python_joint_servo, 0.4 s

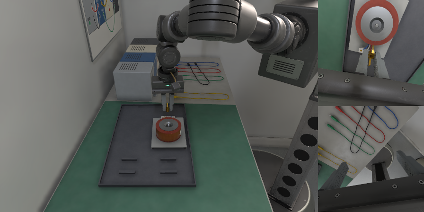R joints 148 -6 -133 101 -30 48 -158, 457 -4 274, 0 0 -100, 0 -100 0, 110. L joints -2 111 -10 128 -67 8 84, 311 525 99, 1 0 -100, 71 71 1, 14. Torso joints 656. Base. Camera -141 1035 565, 58 -59 -56, -73 -69 -3
right.servo_j([2.582, -0.110, -2.313, 1.760, -0.515, 0.843, -2.762])
right.gripper.move(0.110)
left.servo_j([-0.043, 1.930, -0.168, 2.239, -1.176, 0.147, 1.461])
left.gripper.move(0.014)
torso.move(0.656)
base.move(0.000, 0.000, 0.000)

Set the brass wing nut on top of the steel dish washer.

left.servo_j([0.231, 1.961, -0.502, 2.222, -1.142, 0.148, 2.090])
left.gripper.move(0.000)
